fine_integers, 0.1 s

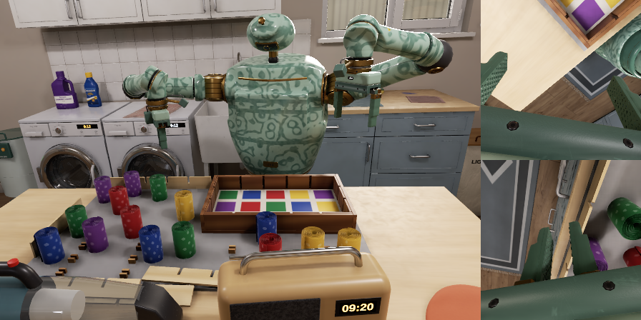R 419 -302 154, -1 0 -100, 75 66 -1, 20. L 410 295 266, 0 0 -100, -68 -73 0, 110. Base. Camera 1332 289 504, -88 -31 -37, -31 95 -4
41917,-30240,15446,-13003,-28554,65,1967,41036,29530,26556,-29230,11494,-55,11000,0,0,0

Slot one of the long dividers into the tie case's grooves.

43462,-31248,13344,-15122,-27582,72,1967,40865,30205,26565,-29096,11682,-88,11000,3,0,0
